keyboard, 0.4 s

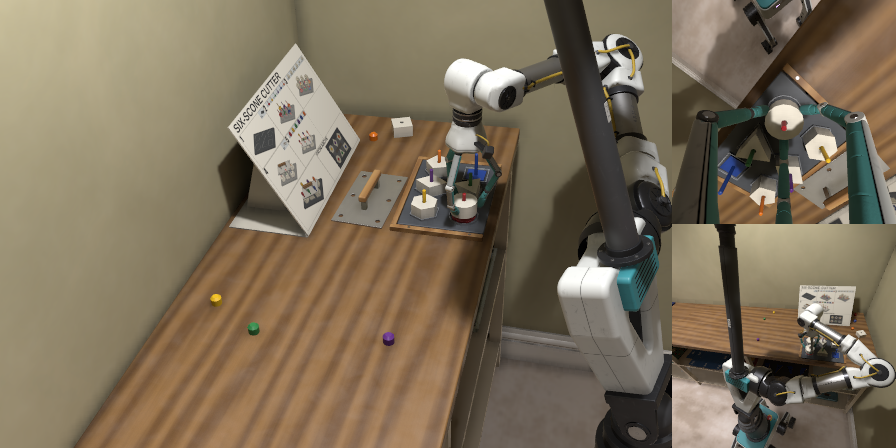R 204 1024 1445, -1 100 -1, -99 -1 10, 52, tips 0 -32 199, 28 17 199, -29 16 199. Base. Camera 1074, -4 59 81, 100 7 0

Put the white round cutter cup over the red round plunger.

> f12 x14
